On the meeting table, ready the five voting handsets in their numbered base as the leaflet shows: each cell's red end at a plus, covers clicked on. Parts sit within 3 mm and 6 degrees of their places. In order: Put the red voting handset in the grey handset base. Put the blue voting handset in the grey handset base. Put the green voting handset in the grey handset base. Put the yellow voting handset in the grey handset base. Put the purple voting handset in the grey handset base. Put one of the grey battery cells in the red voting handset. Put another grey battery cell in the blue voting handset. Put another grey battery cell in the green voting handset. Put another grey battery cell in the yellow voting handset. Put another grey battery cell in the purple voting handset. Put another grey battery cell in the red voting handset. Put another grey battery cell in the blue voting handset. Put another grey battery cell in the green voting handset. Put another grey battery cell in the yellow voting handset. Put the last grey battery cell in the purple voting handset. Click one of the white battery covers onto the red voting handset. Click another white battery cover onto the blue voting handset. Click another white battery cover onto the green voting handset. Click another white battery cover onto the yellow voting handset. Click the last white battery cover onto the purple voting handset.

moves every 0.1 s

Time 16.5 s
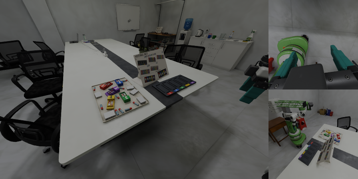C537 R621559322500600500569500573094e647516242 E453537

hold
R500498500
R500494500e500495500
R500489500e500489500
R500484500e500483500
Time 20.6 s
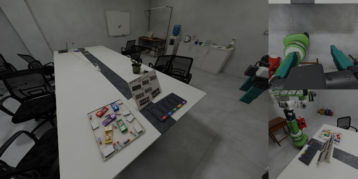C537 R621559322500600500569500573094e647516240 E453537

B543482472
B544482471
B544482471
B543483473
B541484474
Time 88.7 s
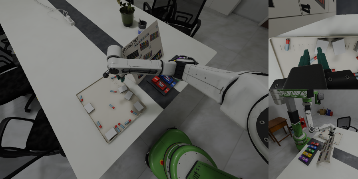C565 R477637337501600499578499438023e560581317 E458565

R453503539501532501500e446488508
R460512541501528501500e450487505
R468521537501523501500e455489501
R481525523501514501500e470495497
R492521511
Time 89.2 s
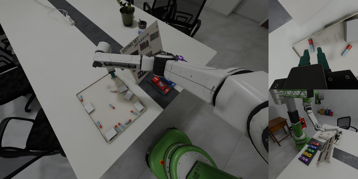C565 R458646353501600498542498409023e535576319 E458565

R499512505
R500504503
hold
hold
hold
hold
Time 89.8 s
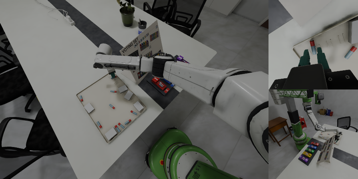C565 R458649355500600500542500409023e534577318 E458565

R500505500501499500500
R500510501501498500500
R500514500500498500500
R500514500
R500512499
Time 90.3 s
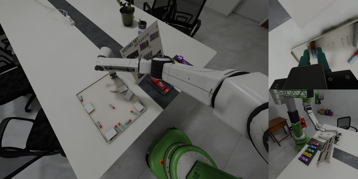C565 R458655355500600500544500410023e532578316 E458565

R500509500
hold
R500501500
hold
R500500500500500500477
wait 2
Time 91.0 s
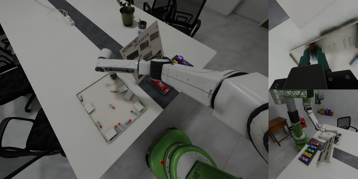C565 R458657355500600500544500410023e531579315 E458565

R500499500
hold
hold
hold
hold
R501488500
